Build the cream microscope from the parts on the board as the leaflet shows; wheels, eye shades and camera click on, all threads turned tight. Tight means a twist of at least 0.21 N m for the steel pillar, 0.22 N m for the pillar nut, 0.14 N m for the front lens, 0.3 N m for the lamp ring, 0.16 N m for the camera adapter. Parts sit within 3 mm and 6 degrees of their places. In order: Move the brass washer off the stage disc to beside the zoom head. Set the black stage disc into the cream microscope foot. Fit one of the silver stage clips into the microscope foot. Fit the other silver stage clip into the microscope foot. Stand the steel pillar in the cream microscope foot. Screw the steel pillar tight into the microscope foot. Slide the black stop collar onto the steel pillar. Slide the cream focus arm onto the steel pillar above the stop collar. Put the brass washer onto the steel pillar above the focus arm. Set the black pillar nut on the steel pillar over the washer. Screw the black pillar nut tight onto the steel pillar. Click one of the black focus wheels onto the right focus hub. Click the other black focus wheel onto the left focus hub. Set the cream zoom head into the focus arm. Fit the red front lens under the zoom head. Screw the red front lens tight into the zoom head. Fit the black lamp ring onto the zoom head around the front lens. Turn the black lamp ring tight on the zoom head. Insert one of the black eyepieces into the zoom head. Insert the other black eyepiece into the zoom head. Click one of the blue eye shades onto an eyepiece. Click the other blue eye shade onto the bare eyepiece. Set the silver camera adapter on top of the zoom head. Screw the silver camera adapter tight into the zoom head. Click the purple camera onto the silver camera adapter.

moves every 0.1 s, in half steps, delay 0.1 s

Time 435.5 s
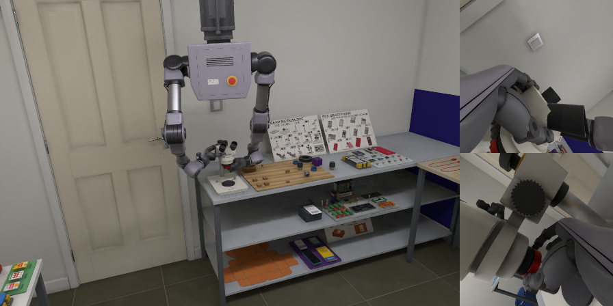C519 R486684714452499413413513548030t514515625i523575625m505545563r488543556l472541551e533620698 L478657710595489529531518407074t515496625i525403627m505410625r488457556l472460551e430606625

R506502491500554500500i500501500 Li501513502
R509502484500578500500t500502500i500502500 Li501513502m499523496
R510500482500594500500t500500499i500503500 Li501513502m499524496
R509498477500604502500t501497499i501506500m500499503r500499503l500499502 Li501513502m499523496
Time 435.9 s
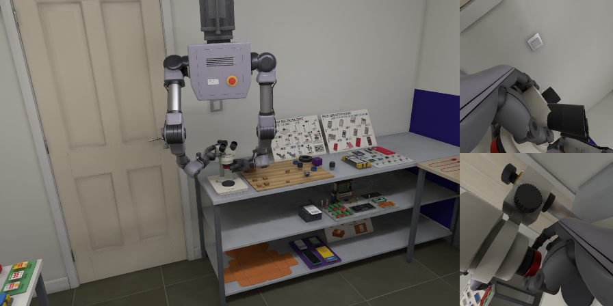C519 R486685713415500447447513584032t514514624i523577625m505545563r488543556l472541551e542622667 L478657710595489529531518407074t515496625i525403627m505409625r488457556l472460551e430606625

R504498480500604502500t501494499i501507500m500499507r500499505l500499504 Li501513502m499524496
R502500480498604502500t501495500i501504500m500499509r500499505l500499504 Li501513502m499524496
R500502480498602502500t500499500r500499506l500499504 Li501513502m499524496
R498504479496592499500t500502501i500499501m500500505r500499505l500499504 Li501513502m499524496
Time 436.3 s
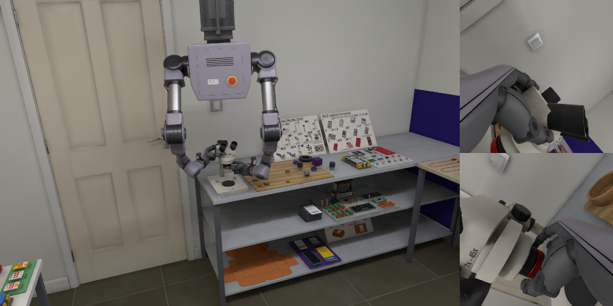C519 R486684712402498519518512597039t515509624i524583625m505543571r488541561l473539556e540614642 L478657710595489529531518407074t515496625i525403627m505409625r488457556l472460551e430606625

R497506485496574499500i500498500r500499504l500499503 Li501512502m499524496
R498504491498544500500i500498500r500499503l500499503 Li501513502m499524496
R499502496498518500500m500500501 Li501512502m499524496
Rr500500501 Li501512502m499524496
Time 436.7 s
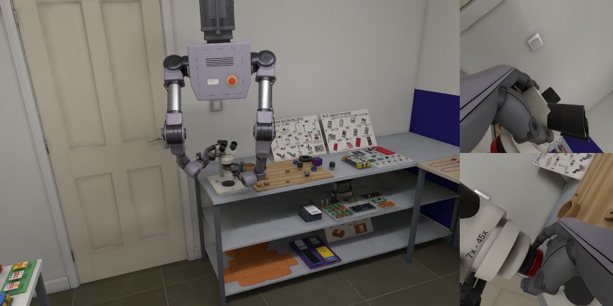C519 R486684711415499552551514585036t515511625i524581625m505543574r489540566l473538559e533612638 L478657710595489529531518407074t515496625i525403627m505409625r488457556l472460551e430606625

Li501512502m499524496
Li501512502m499524496
Li501512502m499524496
R500502500 Li501512502m499524496
Li501512502m499524496
R500502500 Li501512502m499524496
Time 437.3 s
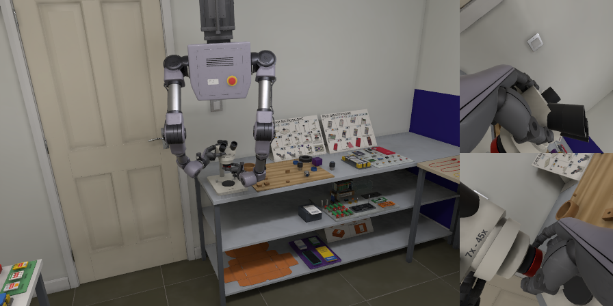C519 R486685711415499552552514585036t515512625i524581625m505543574r489540566l473538560e533612638 L478657710595489529531518407074t515496625i525403627m505409626r488457556l472460551e430606625

Li501512502m499524496
Li501512502m499524496
Li501512502m499524496
Rt500502500i500497500 Li501512502m499524496
R500498500500502500500t500504500i500495500 Li501512502m499524496
R502498500 Li501512502m499524496
R502500500500498500500t500504500i500496500 Li501512502m499524496
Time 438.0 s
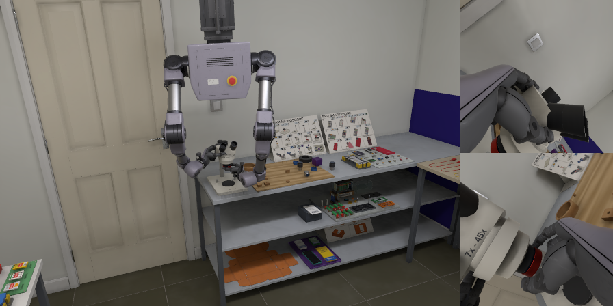C519 R486685711415499553552514584032t516514625i523578625m505543574r489540566l473538560e533612638 L478657710595489529531518407074t515496625i525403627m505409626r488457556l472460551e430606625

R502500502502494498500t499503500i500501500 Li502512502m499524496
R502500502500490498500t500504499i500495499 Li502512502m499524496
R501500504500478500500t501519496i498480495m500500498r500500498l500500498 Li502512502m499524496
R502500509500458500500t502533491i497467490m500500497r500500497 Li502512502m499524496
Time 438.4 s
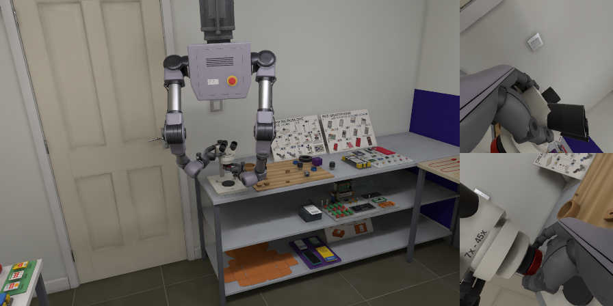C519 R486685711412500547547514587029t515516624i523577625m505543574r489540566l473538560e535612638 L478657710595489529531518407074t515496625i525403627m505409626r488457556l472460551e430606625

R504498513502436500500i497467490m500500497l500500497 Li502512502m499524496
R503498517502414500500t503530492i498470491m500500497r500500497 Li502512502m499524496
R500500518500404498500t503525494i498474493m500500497r500500497l500500498 Li502512502m499524496
R498500520500400498500t503519496i498480495m500500497l500500498 Li502512502m499524496
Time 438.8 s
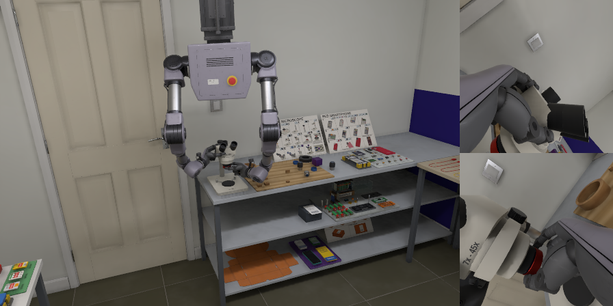C519 R486684712400498496496513599026t514518624i523575625m505543570r489540562l473538557e543617650 L478657710595489530531518407074t515496625i525403627m505409625r488457556l472460551e430606625

R494502519500402498500t503514498i499485497m500500497r500500497l500500498 Li502512502m499524496
R491502516502400498500t502510499i499489499m500500497l500500498 Li502512502m499524496
R489500514502406498500t501507499i499492499m500500497r500501497l500501498 Li502512502m499524496
R490500510502420498500t500506499i499494499m500500497l500501498 Li502512502m499524496
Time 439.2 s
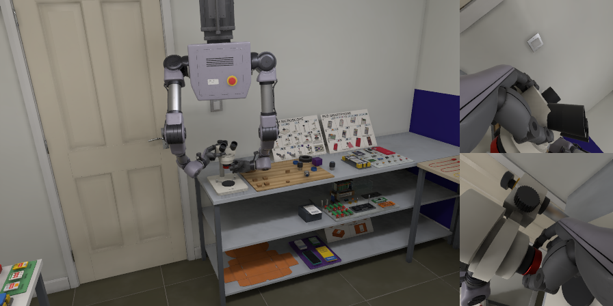C519 R486685713428500431431513571028t515516625i523575626m505543566r489540559l473538554e538622681 L478657710595489530531518407074t515496625i525403627m505409626r488457556l472460551e430606625

R493500507502440500500t500505499i500495499m500501499r500501499 Li502512502m499524496
R495498503500470500500t500507499i500494499r500501500 Li502512502m499524496
Rt500510499i499490499l500501500 Li502512502m499524496
Rt501515498i499485497r500501499l500501499 Li502512502m499524496
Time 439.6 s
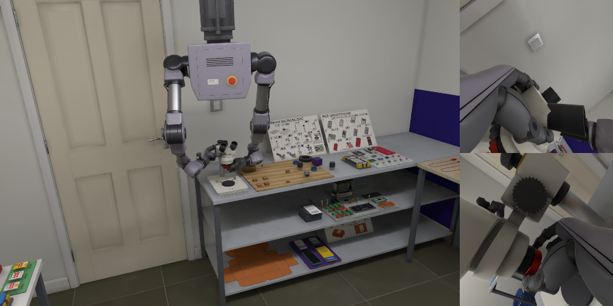C519 R486685714456500410411514543029t515516624i523576626m505544565r488542558l473539553e532620698 L478657710595489530531518407074t515496625i525403627m505409626r488457556l472460551e430606625

Ri499484497m500500499 Li502512502m499524496
R500500498502502502500t501508499i499491499 Li502512502m499524496
R500500498502506502500t500501500i500499500m500499500r500500501l500499501 Li502512502m499524496
R503500496500520500500t500499500i500501500m500500501 Li502512502m499524496
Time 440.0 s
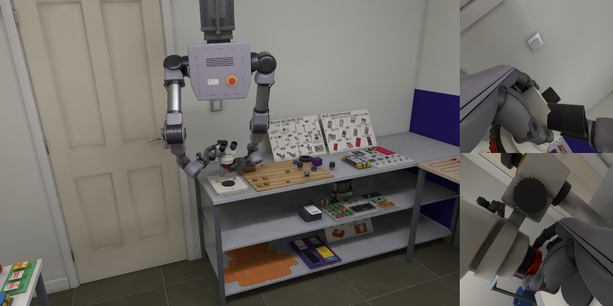C519 R486685714455500411411513544028t515517624i523576626m505544564r488542557l472540552e533620697 L478657710595489529531518407074t515496625i525403627m505409626r488457556l472460551e430606625

R505502495500542500500t500499500i500501500 Li502512502m499524496
R508502489500566500500t500499500i500501500 Li502512502m499524496
R511500486500588502500t500499500i500501500 Li502512502m499524496
R510498482498598502500t500497500i500504500 Lt503455491i502512502m499524496
